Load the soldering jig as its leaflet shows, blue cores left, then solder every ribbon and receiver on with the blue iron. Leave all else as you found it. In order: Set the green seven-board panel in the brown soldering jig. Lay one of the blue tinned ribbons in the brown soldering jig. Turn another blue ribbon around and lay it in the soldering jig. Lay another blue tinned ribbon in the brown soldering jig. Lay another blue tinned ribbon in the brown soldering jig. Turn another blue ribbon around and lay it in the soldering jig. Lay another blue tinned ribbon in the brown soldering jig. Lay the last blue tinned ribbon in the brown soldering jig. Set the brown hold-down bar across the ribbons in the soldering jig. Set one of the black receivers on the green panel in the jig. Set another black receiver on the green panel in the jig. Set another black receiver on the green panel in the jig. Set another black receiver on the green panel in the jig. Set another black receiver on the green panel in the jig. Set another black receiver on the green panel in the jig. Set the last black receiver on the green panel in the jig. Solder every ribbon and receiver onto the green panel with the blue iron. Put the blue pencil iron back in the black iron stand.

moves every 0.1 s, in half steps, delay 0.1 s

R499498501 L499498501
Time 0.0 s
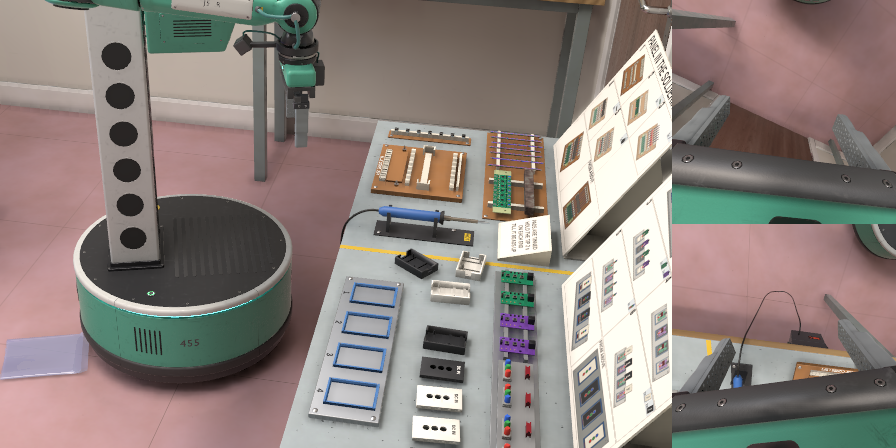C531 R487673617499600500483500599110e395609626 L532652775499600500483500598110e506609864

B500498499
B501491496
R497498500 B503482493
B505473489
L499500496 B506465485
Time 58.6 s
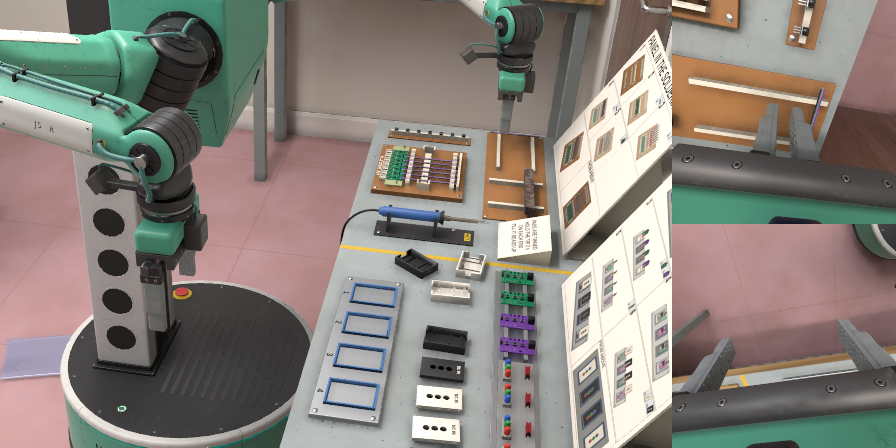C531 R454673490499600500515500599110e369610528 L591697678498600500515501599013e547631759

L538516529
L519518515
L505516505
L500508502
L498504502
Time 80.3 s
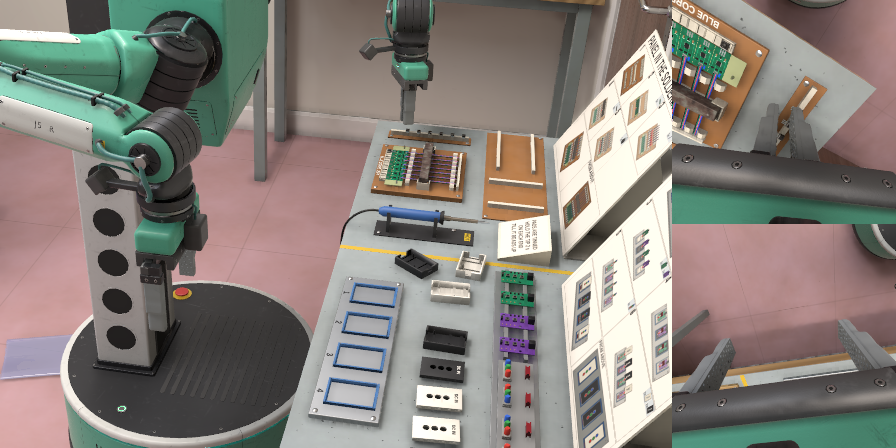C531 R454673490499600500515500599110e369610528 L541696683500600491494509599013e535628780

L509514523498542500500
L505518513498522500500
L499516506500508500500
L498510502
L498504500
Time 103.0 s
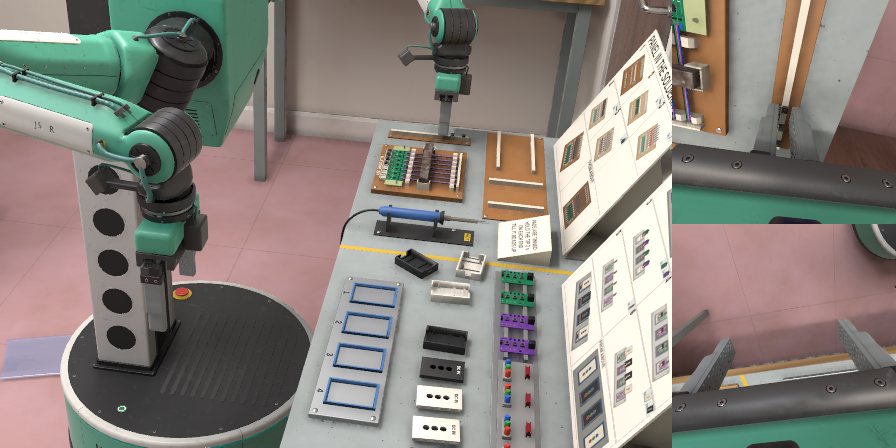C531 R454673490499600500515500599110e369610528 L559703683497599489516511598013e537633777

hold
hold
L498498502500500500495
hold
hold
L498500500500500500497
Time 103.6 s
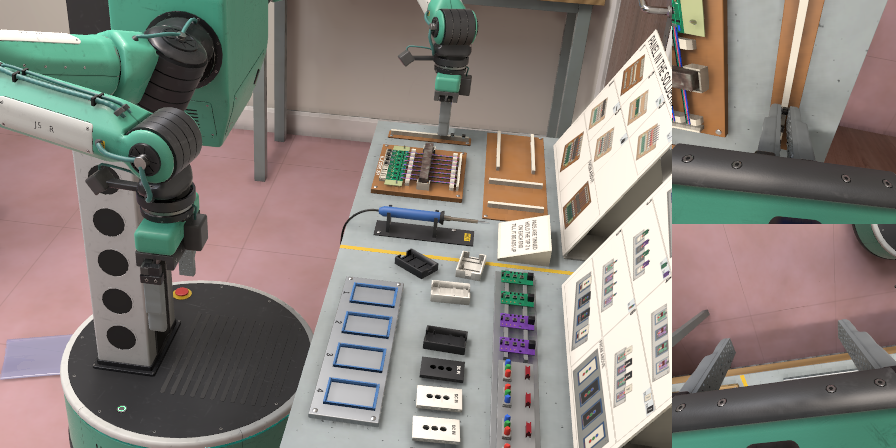C531 R454673490499600500515500599110e369610528 L559703683497599490517511598008e537633777

hold
hold
hold
L498490502e498490502
L498482500500498500500e500486500
L495472495500492498500e500484500
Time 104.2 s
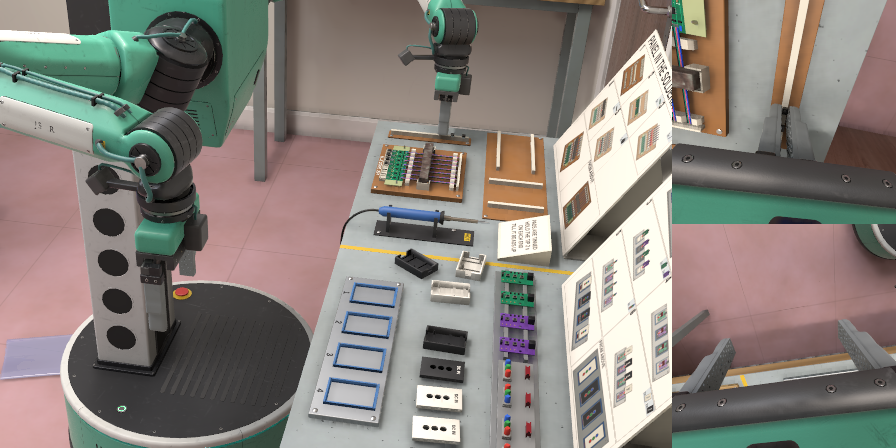C531 R454673490499600500515500599110e369610528 L559701683497599490516511598007e537632777

L487470486500484500500e506484489
L473474469502462500500e515484475
L459478447504438499500e528482454
L446488431504420501500e537478430
L438496422505410503500
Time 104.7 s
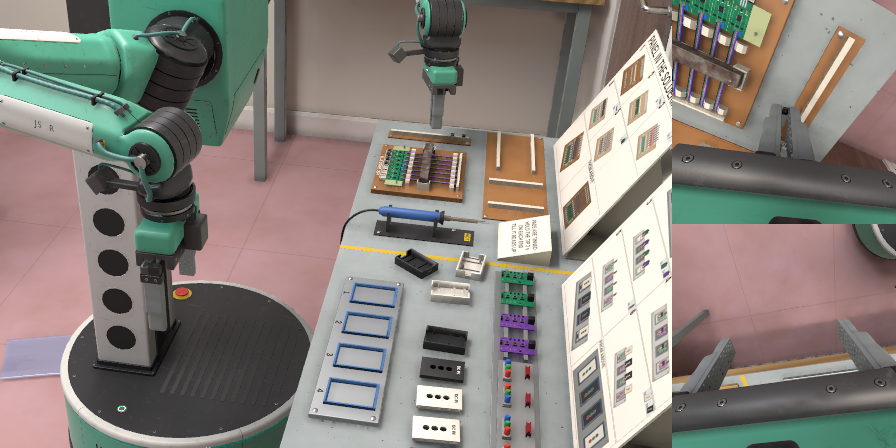C531 R454673490499600500515500599110e369610528 L553696674501600492483508598007e540628772

L436498421505408503500
L438500424505408503500
L436500425503408504500
L439500426503412506500e527492399
L445502435501422506500e518492407
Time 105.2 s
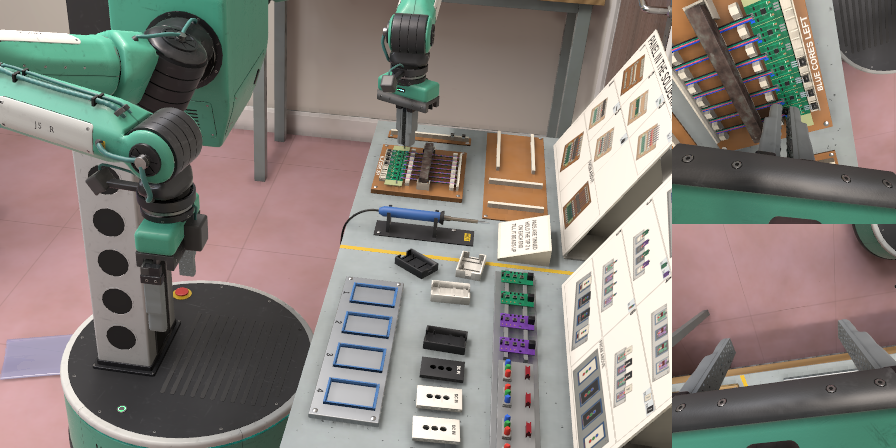C531 R454673490499600500515500599110e369610528 L537696654502600499416503554007e550625748

L455508448501436504500e512498428
L469516467501458504500e507506454
L485518485498478502500e503510475
L495514495498492500500e502510491
L498508500
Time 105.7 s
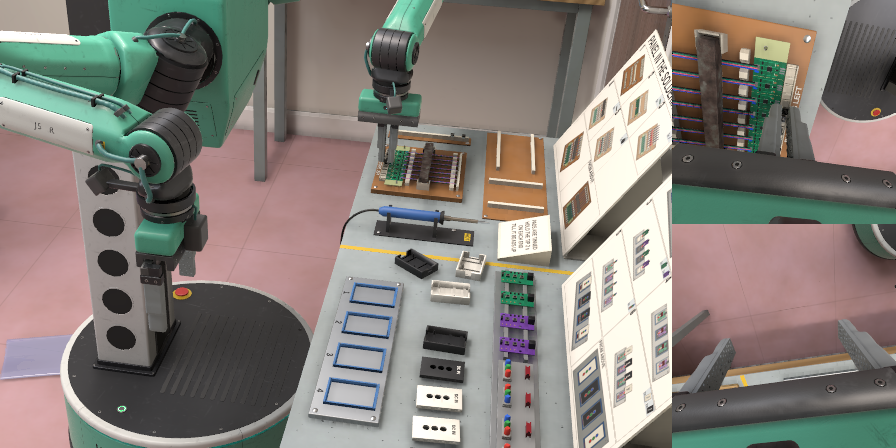C531 R454673490499600500515500599110e369610528 L528700643499600500401499516007e553625731

L498504502
hold
hold
hold
L498504502
L498508502
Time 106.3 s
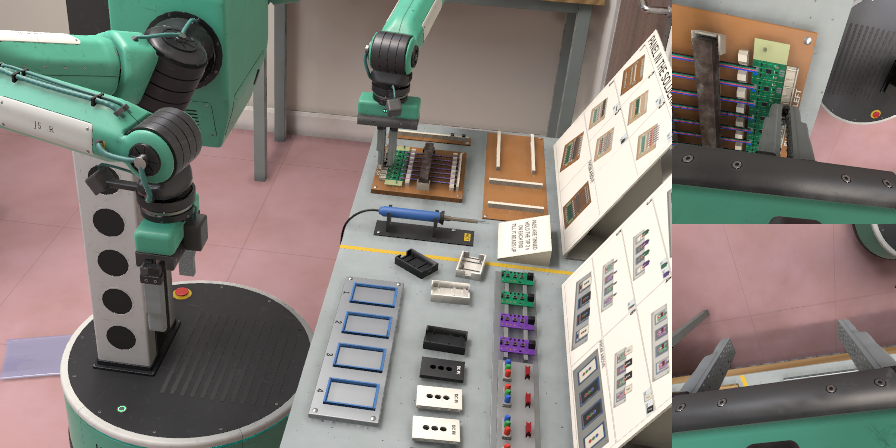C531 R454673490499600500515500599110e369610528 L528701643499600500401499516007e553625731

L500510502
L500506502
hold
L498500502
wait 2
L498500502500498500506
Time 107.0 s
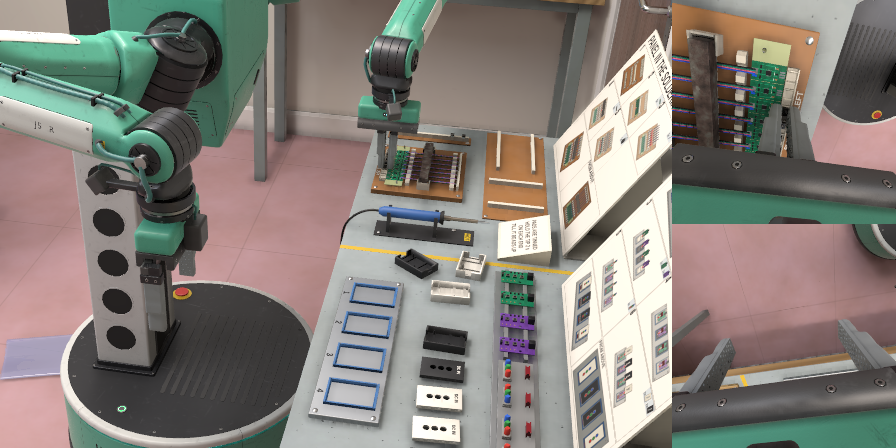C531 R454673490499600500515500599110e369610528 L528702644499600500401499516007e554626731

hold
hold
hold
L498490502
L499480504500502500500
L503472507500508500500
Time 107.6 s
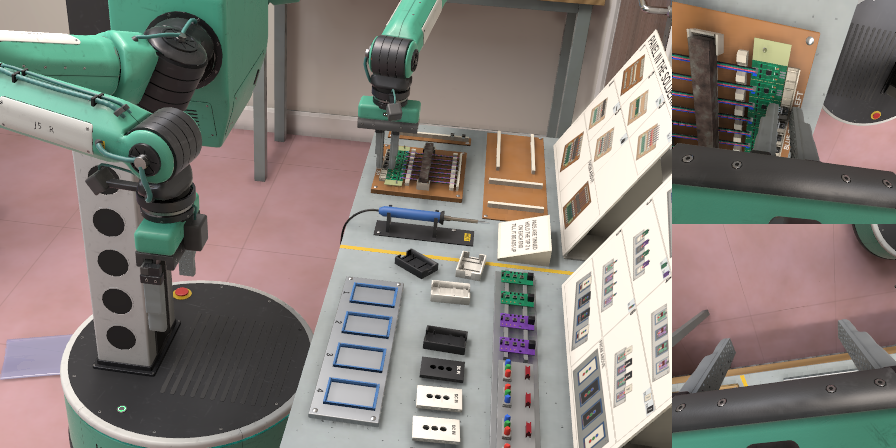C531 R454673490499600500515500599110e369610528 L528702644499600500401499515013e554626731

L513470516500516498500
L531476535499538496500
L550486556497562496500
L565494571497578494500
L573498580497586494500
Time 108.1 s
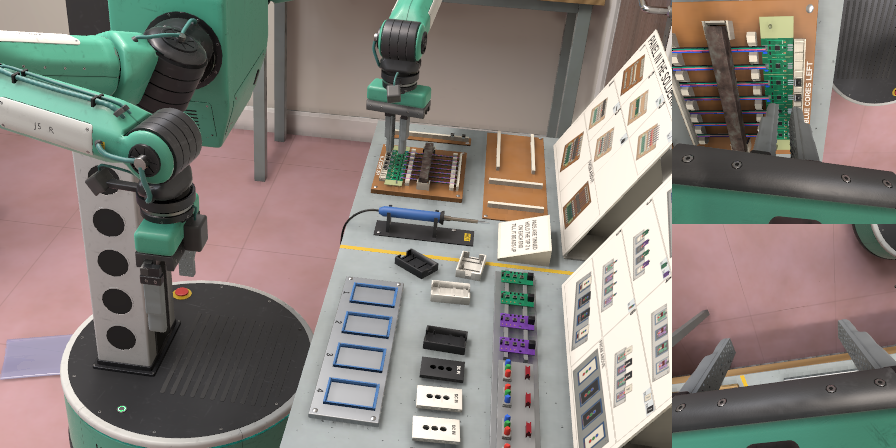C531 R454673490499600500515500599110e369610528 L537696652501600499412502547013e551624746

L573498580497590494500e470508596
L573498580495592495500e465510590
L570498576495590497500e464512585
L568500576495588497500e464516574
L558504566496576499500
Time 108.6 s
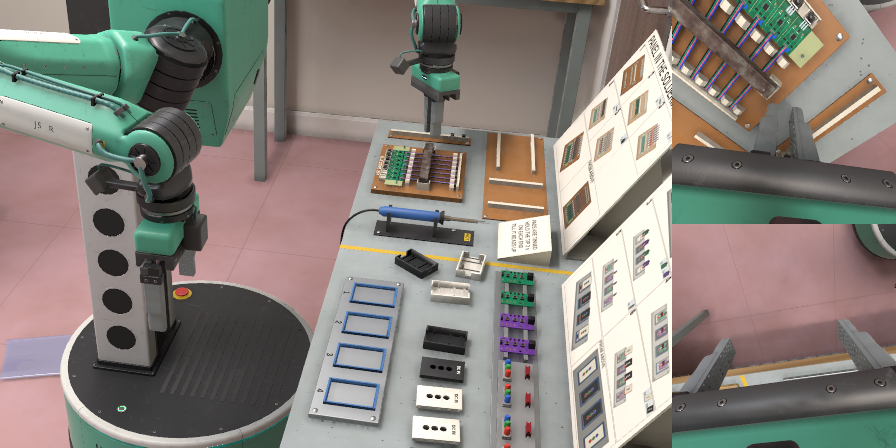C531 R454673490499600500515500599110e369610528 L554696670501600493466507594013e543627766

L545510554496562499500
L529518535498542500500
L514518520500522500500
L505516507500508500500
L501510504
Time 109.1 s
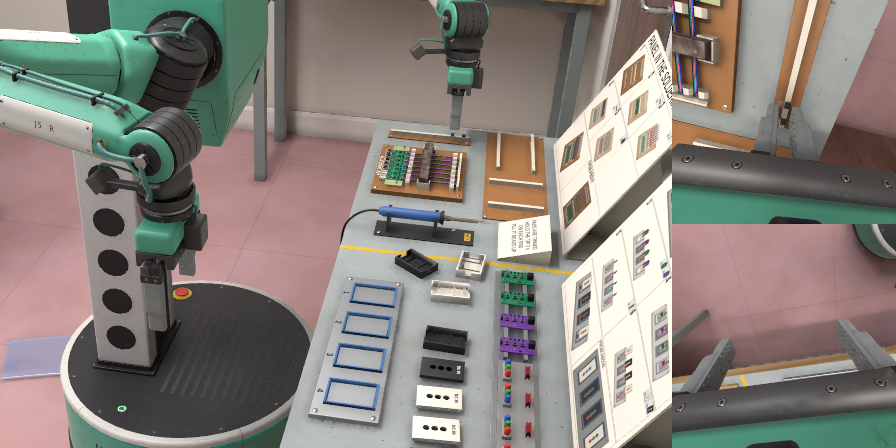C531 R454673490499600500515500599110e369610528 L565700682497599490513511599013e538632775

L498504502
hold
hold
L498500500500504498500
L498502500500510498500
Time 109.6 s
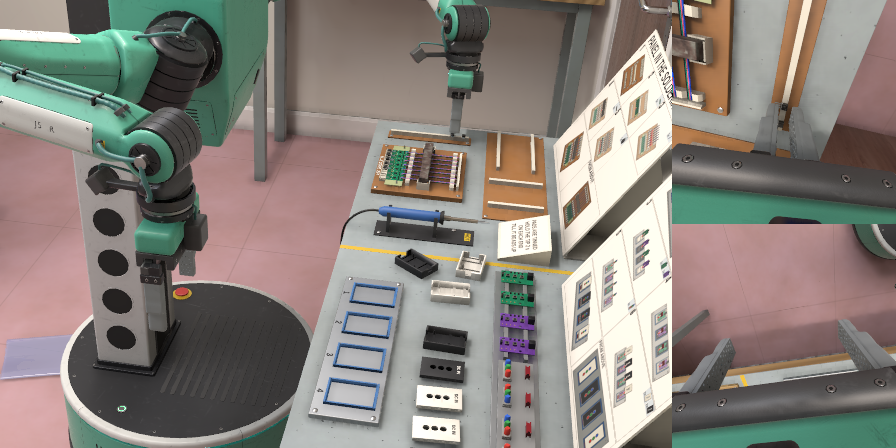C531 R454673490499600500515500599110e369610528 L565701682497599489515511598013e538632776

L498506500
L498510502
L498508502
L498506502
hold
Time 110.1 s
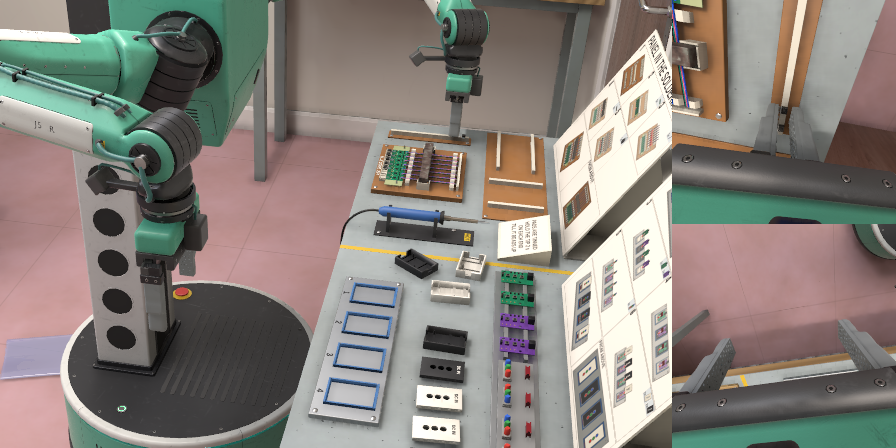C531 R454673490499600500515500599110e369610528 L565703682497599489518511598013e538633775

hold
hold
L498498502500500500495
hold
hold
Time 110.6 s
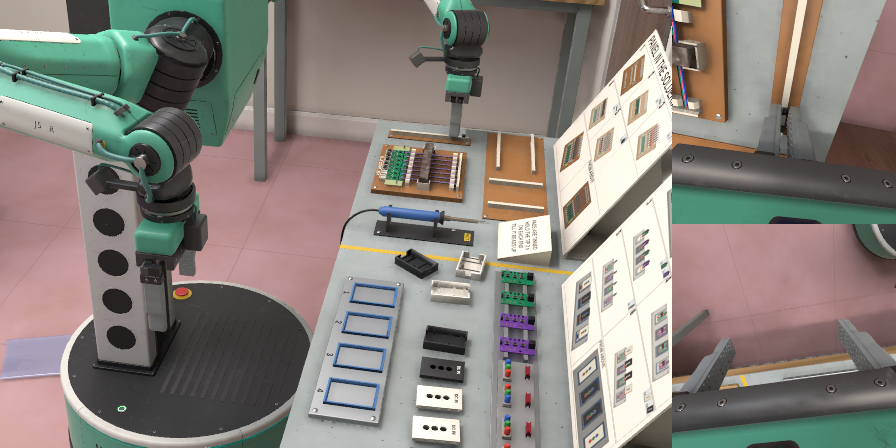C531 R454673490499600500515500599110e369610528 L565703682497599490518511598008e538633775

L498500500500500500497
hold
hold
hold
L498490502
L498482502
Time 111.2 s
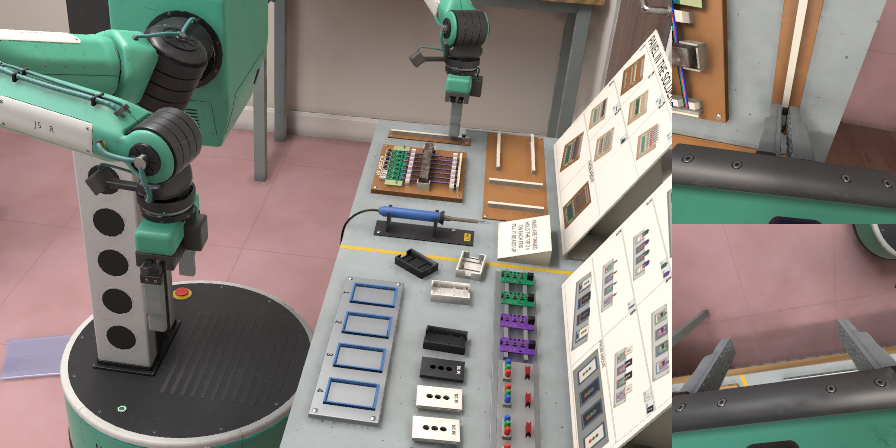C531 R454673490499600500515500599110e369610528 L565702682497599490518511598007e539633775

L493472495500494500500
L485468485500482500500
L468472461502460500500e515478475
L450482441504436499500e527476452
L434490423506420499500e537474430
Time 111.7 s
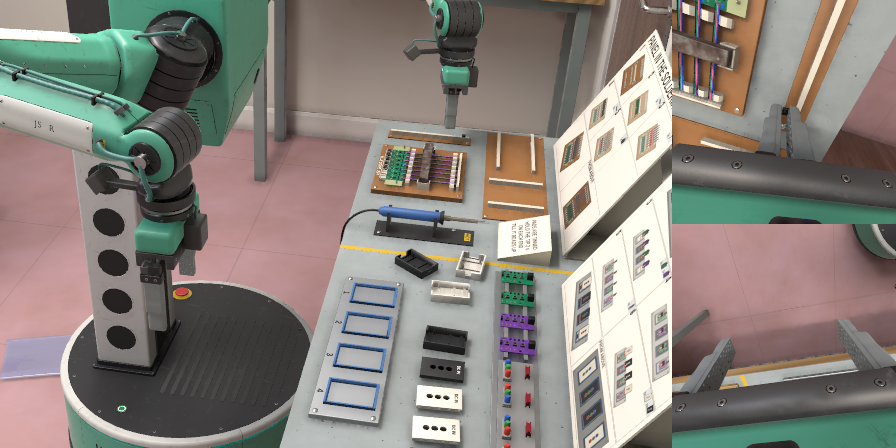C531 R454673490499600500515500599110e369609528 L560696676499600491497509600007e540630773

L429496418504412501500e540482413
L425498417505408503500e540484402
L425498417503408504500e536488393
L425500417503408504500e531490390
L427500418503410506500e524490393
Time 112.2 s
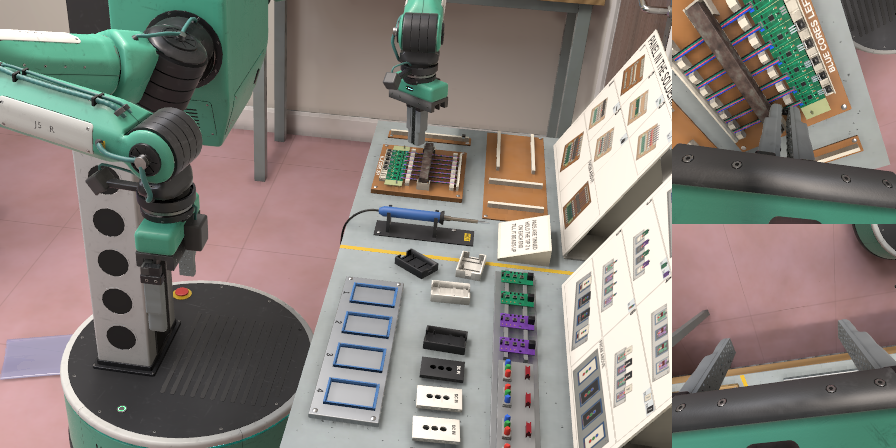C531 R454673490499600500515500599110e369609528 L539696652503600498421503561007e551624744

L435504429501420506500
L446508443501434506500
L464514464499458504500
L482518483498478502500
L493516495
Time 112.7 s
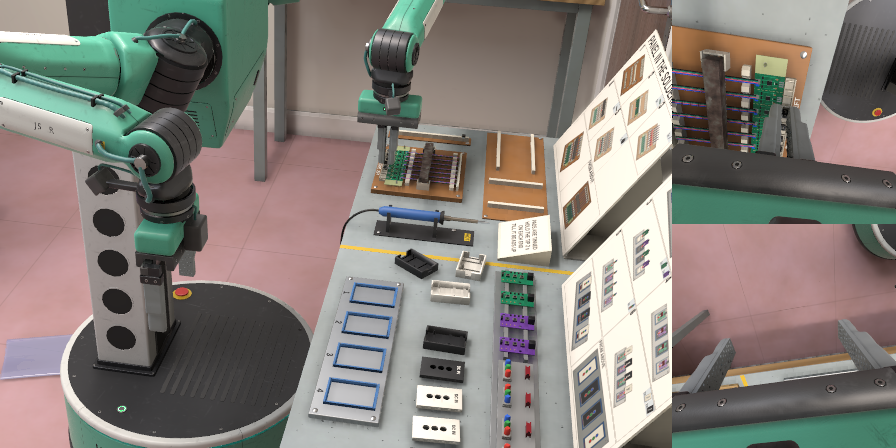C531 R454673490499600500515500599110e369610528 L528699639499600501401499516007e554625726

L498510500
hold
hold
hold
L498504502
L498510502
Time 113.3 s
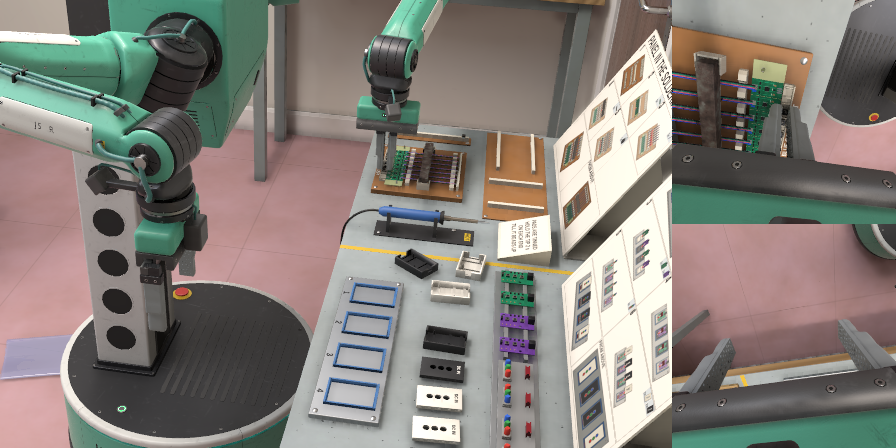C531 R454673490499600500515500599110e369610528 L528700639499600501401499516007e554626726

L498510502
L500506502
hold
hold
L498500502500500500506
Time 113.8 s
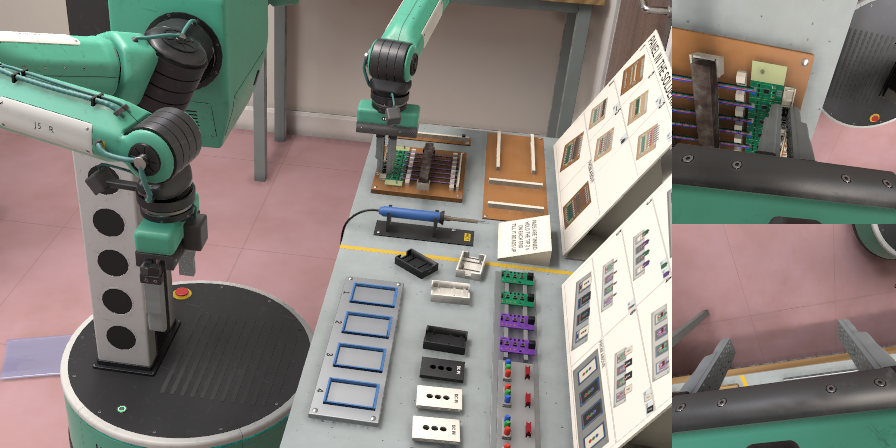C531 R454673490499600500515500599110e369610528 L528702639499600500401499516007e554627726

hold
hold
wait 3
L498492502
L501482504
L505472507500506498500
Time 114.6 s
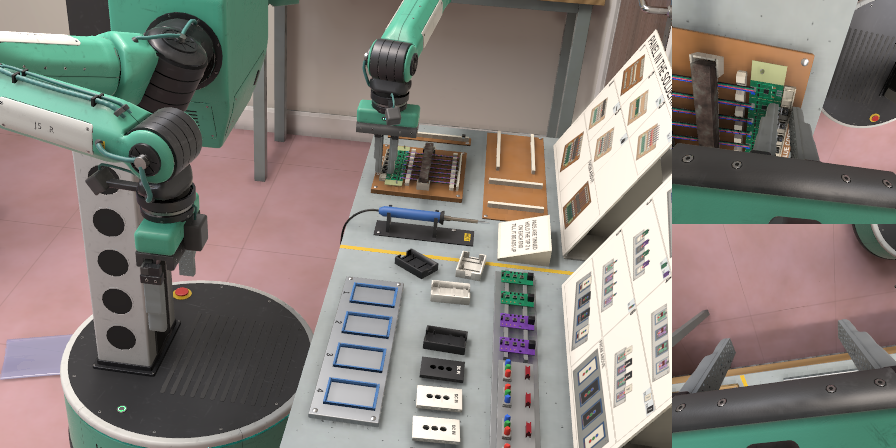C531 R454673490499600500515500599110e369610528 L528701639499600501401499516013e554626726

L514468518500516498500
L536474540499540496500
L561484561499562496500
L574494577497578494500e483500599
L582498586497586494500
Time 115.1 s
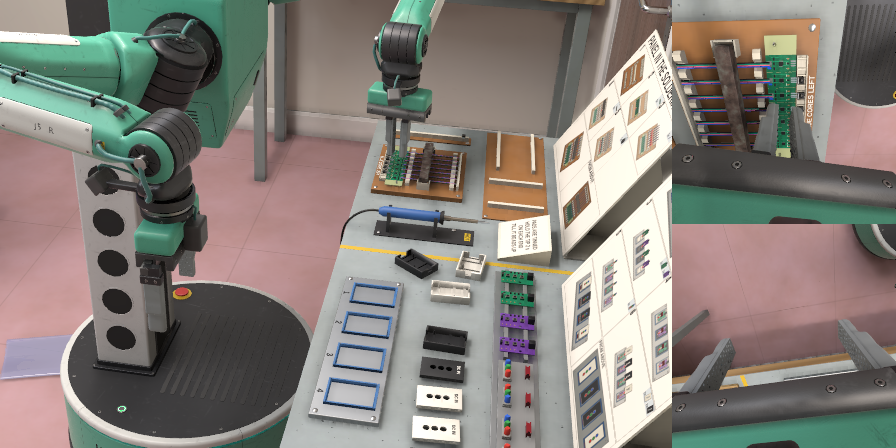C531 R454673490499600500515500599110e369610528 L535696646501600500409501541013e553624736

L584498587497590494500
L584498585495590497500
L582498584495590497500
L582500584495590497500e464512578
L570504574496580499500
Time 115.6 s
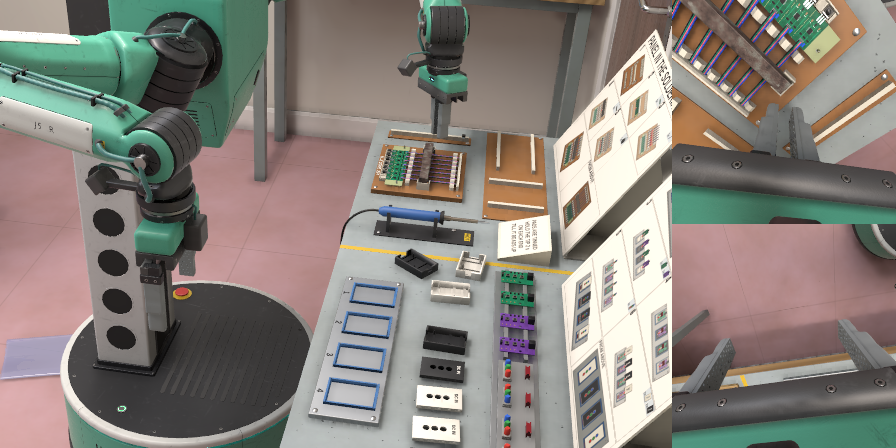C531 R454673490499600500515500599110e369610528 L560696670501600492474508596013e543628767

L554510559496562499500
L534518540498542498500
L518520521500522498500
L505516507
L500510502
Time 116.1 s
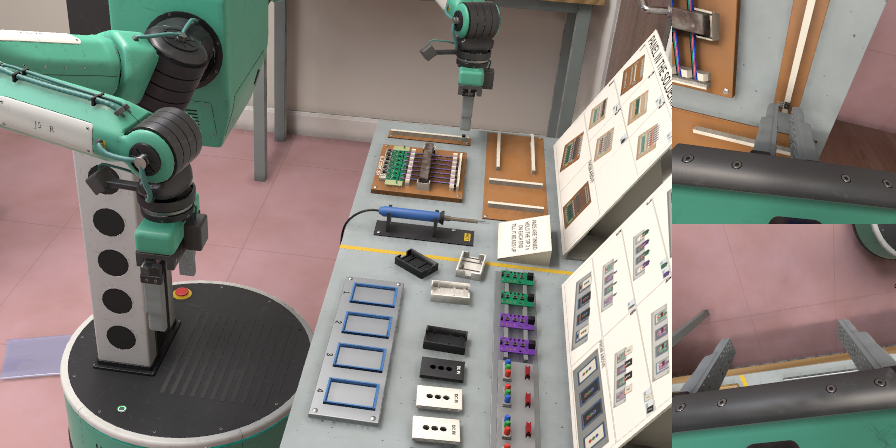C531 R454673490499600500515500599110e369610528 L570700681498599489514511598013e540632773

hold
L498500502500500500500
hold
hold
L498504500
L498510500
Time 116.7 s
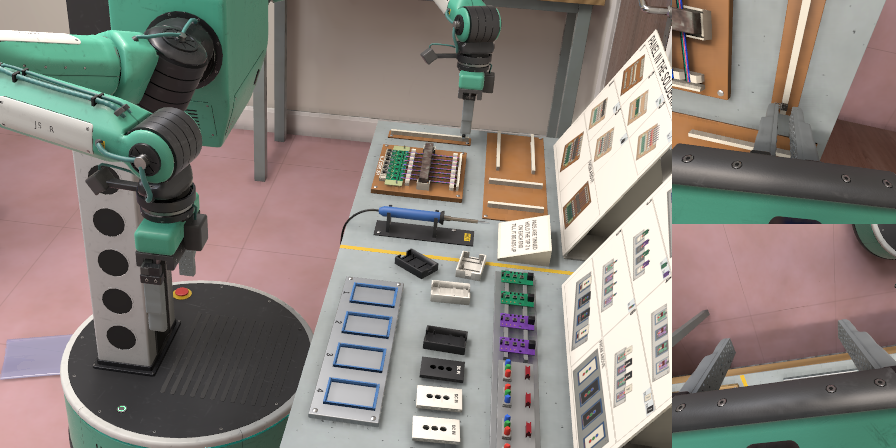C531 R454673490499600500515500599110e369610528 L570701681498599489514511598013e540632773

L498512500
L498508502
hold
hold
hold
L500498502500500500495
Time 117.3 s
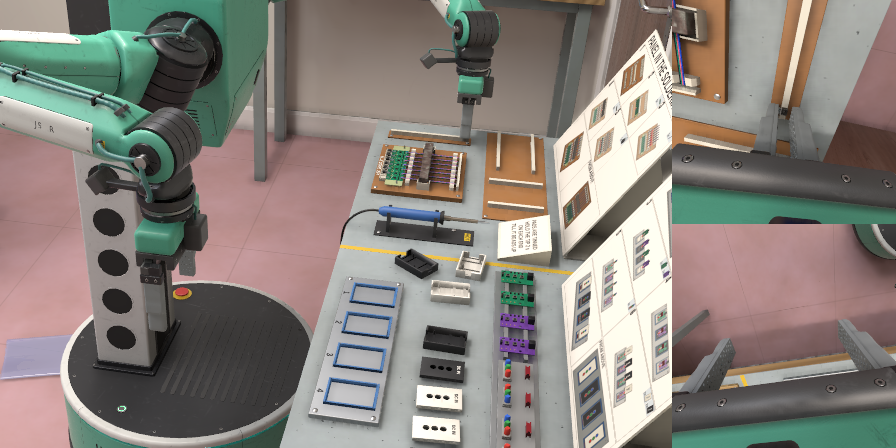C531 R454673490499600500515500599110e369610528 L570703681498599489514511598013e540633773

hold
L498498500500500500497
hold
hold
hold
